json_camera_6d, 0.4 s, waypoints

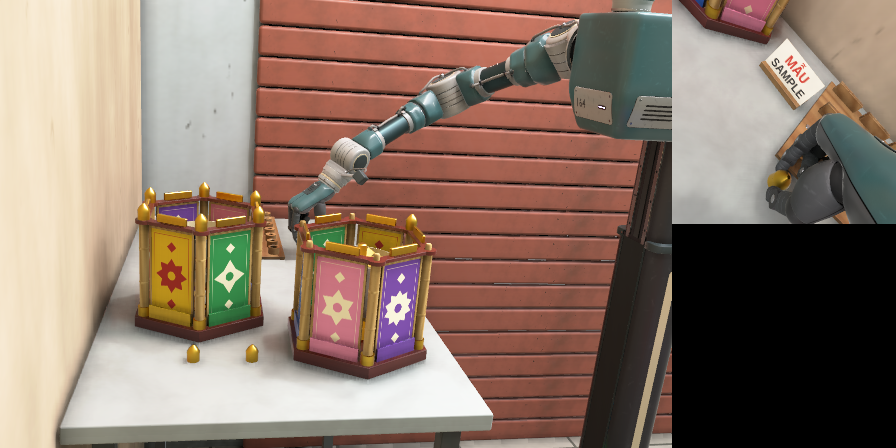R -73 38 1556, -8 96 28, -91 4 -41, 7, tips 15 30 124, 16 60 125, 7 44 70, -10 40 62, -21 39 56. Base. Camera 514, 7 -96 -28
{"arm": {"position": [-0.073, 0.038, 1.556], "rotation": [0.403, 0.288, -0.869, -0.911, 0.039, -0.409], "gripper": 0.007, "thumb": [0.015, 0.030, 0.124], "index": [0.016, 0.060, 0.125], "middle": [0.007, 0.044, 0.070], "ring": [-0.010, 0.040, 0.062], "little": [-0.021, 0.039, 0.056]}, "base": [0.000, 0.000, 0.000]}

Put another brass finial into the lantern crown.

{"arm": {"position": [-0.052, -0.016, 1.484], "rotation": [0.553, 0.275, -0.786, -0.829, 0.092, -0.551], "gripper": 0.000, "thumb": [0.015, 0.036, 0.123], "index": [0.016, 0.053, 0.123], "middle": [0.007, 0.044, 0.066], "ring": [-0.010, 0.040, 0.059], "little": [-0.021, 0.041, 0.053]}, "base": [0.000, 0.000, 0.000]}
